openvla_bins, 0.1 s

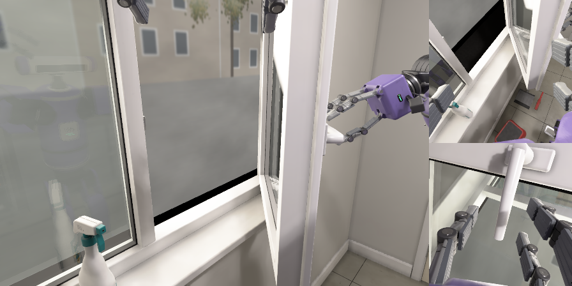R 292 -41 639, -85 50 14, -52 -83 -21, 63. L -12 -148 297, 15 28 95, 99 -3 -15, 128. Camera 1527, -2 -96 -29

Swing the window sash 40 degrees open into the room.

137 122 128 128 128 128 145 128 128 128 128 128 128 255
